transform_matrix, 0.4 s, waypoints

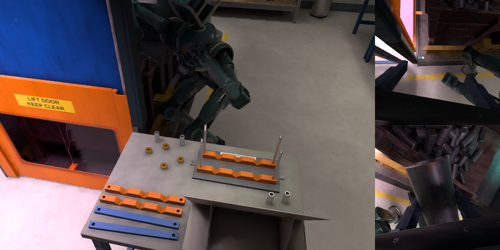R 372 -164 866, -4 -44 -89, -6 -89 45, 61. L 331 213 905, 23 -47 -85, -90 -44 0, 110. Base. Camera 1066 1243 1725, -45 -59 -67, -79 62 -1
right matrix: 0.997 -0.057 -0.042 0.372 -0.070 -0.893 -0.445 -0.164 -0.012 0.447 -0.895 0.866; gripper: 0.061
left matrix: 0.377 -0.897 0.232 0.331 -0.763 -0.443 -0.471 0.213 0.525 0.001 -0.851 0.905; gripper: 0.110
base: 0.000 0.000 0.000

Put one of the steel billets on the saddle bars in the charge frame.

right matrix: 1.000 0.003 0.005 0.372 0.005 -0.889 -0.458 -0.110 0.003 0.458 -0.889 0.901; gripper: 0.051
left matrix: 0.376 -0.897 0.233 0.329 -0.762 -0.443 -0.472 0.214 0.527 0.000 -0.850 0.905
